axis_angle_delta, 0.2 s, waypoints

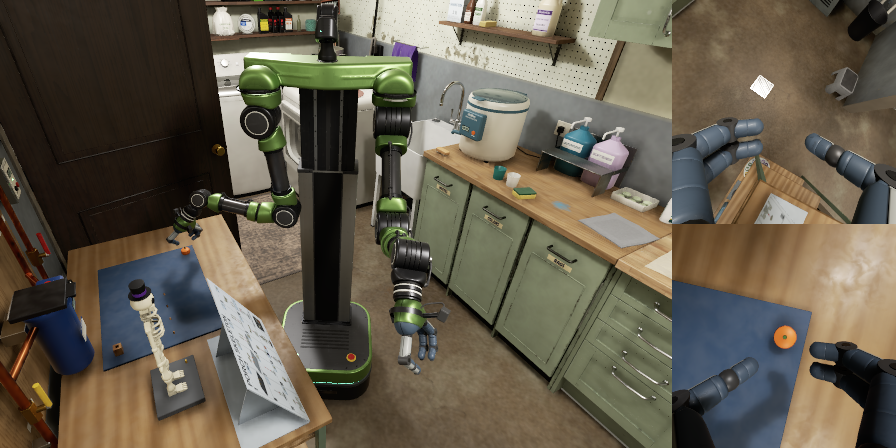R 67 -599 89, -23 -27 -94, -76 65 0, 50, tips 0 -34 130, 12 33 131, -12 33 132. L 843 251 367, 44 29 -85, 82 -52 24, 40, tips 0 29 129, 12 -28 131, -12 -28 130. Base. Camera 1363 72 1069, -83 -2 -55, -4 100 2

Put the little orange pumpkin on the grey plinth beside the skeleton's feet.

right position: -0.4 -0.2 -1.6; rotation: 0.24 -0.52 -0.82 1.5; gripper: 5.0; thumb: 0.0 0.0 0.0; index: 0.0 0.0 0.0; middle: 0.0 0.0 0.0
left position: 0.0 0.0 0.0; gripper: 4.0; thumb: 0.0 0.0 0.0; index: 0.0 0.0 0.0; middle: 0.0 0.0 0.0
